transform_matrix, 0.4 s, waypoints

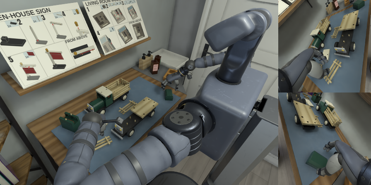R 416 -341 90, 0 0 -100, 78 63 0, 73, tips 15 2 125, 24 91 125, 6 91 125, -10 40 66, -22 39 60. L 431 257 151, 1 -1 -100, -75 66 -1, 19, tips 15 -30 124, 23 -63 125, 6 -64 125, -10 -40 66, -21 -40 59. Base. Camera -21 541 820, 49 -60 -63, -75 -66 5
right matrix: -0.632 0.775 0.003 0.416 0.775 0.632 0.002 -0.341 0.000 0.003 -1.000 0.090; gripper: 0.073; thumb: 0.015 0.002 0.125; index: 0.024 0.091 0.125; middle: 0.006 0.091 0.125; ring: -0.010 0.040 0.066; little: -0.022 0.039 0.060
left matrix: -0.660 -0.751 0.008 0.431 -0.751 0.660 -0.006 0.257 -0.001 -0.010 -1.000 0.151; gripper: 0.019; thumb: 0.015 -0.030 0.124; index: 0.023 -0.063 0.125; middle: 0.006 -0.064 0.125; ring: -0.010 -0.040 0.066; little: -0.021 -0.040 0.059
base: 0.000 0.000 0.000

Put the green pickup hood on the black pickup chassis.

right thumb: 0.015 0.003 0.125; index: 0.023 0.091 0.125
left matrix: -0.574 -0.819 0.001 0.431 -0.819 0.574 0.002 0.270 -0.002 0.000 -1.000 0.149
